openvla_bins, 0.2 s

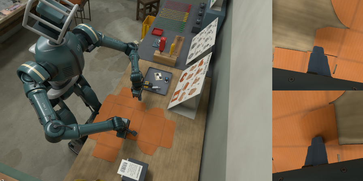R -52 256 1189, 22 38 90, -25 91 -33, 0. L 26 57 1320, 13 65 75, -29 74 -60, 0. Base. Camera 1100, 5 -64 -77

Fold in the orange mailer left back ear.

128 128 128 128 128 128 0 132 124 146 132 128 126 0 128 128 128
